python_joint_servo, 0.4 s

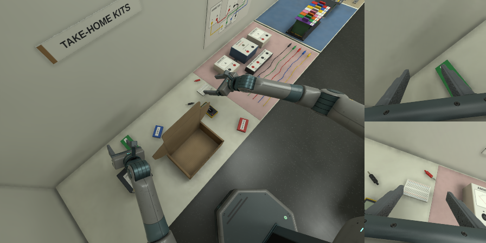R joints 42 39 -47 83 27 -52 27, 822 -352 65, 73 0 -68, 13 -98 14, 110. L joints 43 21 -35 73 8 -51 3, 900 262 103, 84 4 -54, -25 -86 -45, 81. Torso joints 754. Base. Camera 483 179 867, 33 -27 -90, -71 -70 -5
right.servo_j([0.739, 0.682, -0.822, 1.446, 0.472, -0.914, 0.471])
right.gripper.move(0.110)
left.servo_j([0.744, 0.358, -0.604, 1.273, 0.135, -0.888, 0.050])
left.gripper.move(0.081)
torso.move(0.754)
base.move(0.000, 0.000, 0.000)

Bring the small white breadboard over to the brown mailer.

right.servo_j([0.801, 0.594, -0.795, 1.345, 0.571, -1.070, 0.544])
left.servo_j([0.799, 0.269, -0.525, 1.160, 0.246, -1.081, 0.154])
